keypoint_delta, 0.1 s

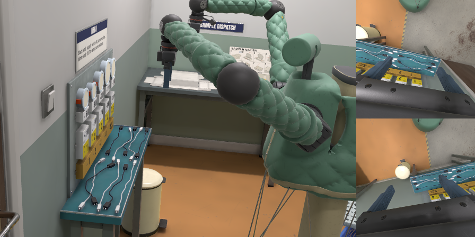R 102 346 2091, -3 100 -2, -7 -2 -100, 110. L -8 400 1575, 0 100 0, -6 0 -100, 110. Base. Camera 1591, 3 33 94, 100 -8 0

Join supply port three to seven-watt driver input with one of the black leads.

R506503512492502498489498498 L500500500500500500500499500 B500500500
